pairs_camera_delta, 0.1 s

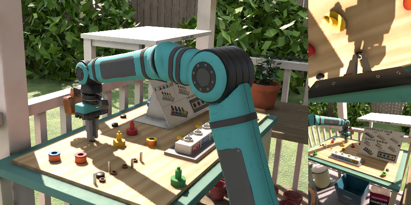R -214 114 1350, -2 96 27, -64 20 -74, 13. Base. Camera 517, 2 -96 -27

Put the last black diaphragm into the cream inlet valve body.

position x=+1 y=-7 z=-2 rotation rx=+0.0 ry=+0.0 rz=+0.1 grip=-3 | base forward=+0 left=+0 turn_left=+0.0
